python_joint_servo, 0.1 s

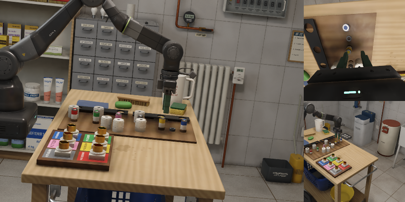R joints 1 53 59 0 69 -1, 689 -81 951, -1 -1 -100, 0 -100 1, 40. Torso joints 476. Base. Camera 502 -1957 1447, 7 97 -24, 99 -4 10
arm.servo_j([0.023, 0.927, 1.021, -0.008, 1.197, -0.020])
arm.gripper.move(0.040)
torso.move(0.476)
base.move(0.000, 0.000, 0.000)

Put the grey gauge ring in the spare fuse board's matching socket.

arm.servo_j([-0.004, 1.002, 0.897, -0.006, 1.241, 0.006])
